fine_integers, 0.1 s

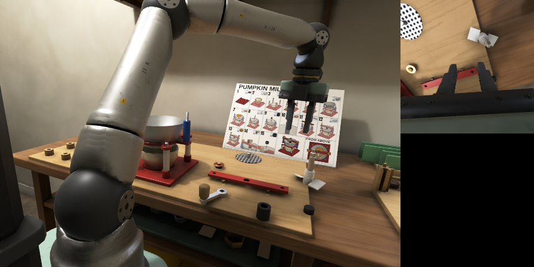R 465 -288 984, 0 1 -100, -26 -97 -1, 35. Base. Camera -199 -274 1117, 89 37 -26, 39 -92 5
46487,-28798,98392,-31086,4063,88,3486,0,0,0

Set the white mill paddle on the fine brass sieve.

47179,-32218,97204,-31141,4084,-8,3541,0,15,0
